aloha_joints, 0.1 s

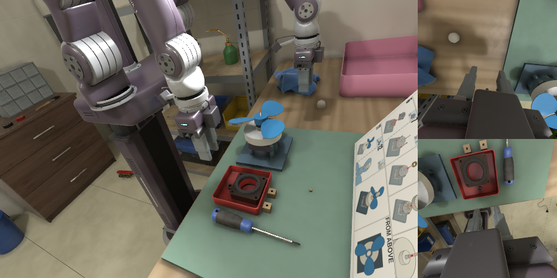R joints 5 15 28 125 1 12 -5, 329 -210 172, 1 0 -100, -1 -100 0, 26. L joints 0 35 29 82 1 34 -6, 487 184 142, -1 -1 -100, -10 -99 1, 42. Torso joints 804. Base. Camera 584 -545 497, -49 66 -57, 87 43 -24
[-0.005, 0.617, 0.508, 1.435, 0.020, 0.591, -0.111, 0.45, 0.084, 0.263, 0.485, 2.178, 0.024, 0.208, -0.094, 0.28, 0.804, 0.000, 0.000, 0.000]

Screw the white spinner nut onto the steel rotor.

[0.098, 0.727, 0.486, 1.335, 0.004, 0.594, -0.165, 0.45, 0.084, 0.263, 0.484, 2.178, 0.021, 0.209, -0.090, 0.28, 0.804, 0.000, 0.000, 0.000]
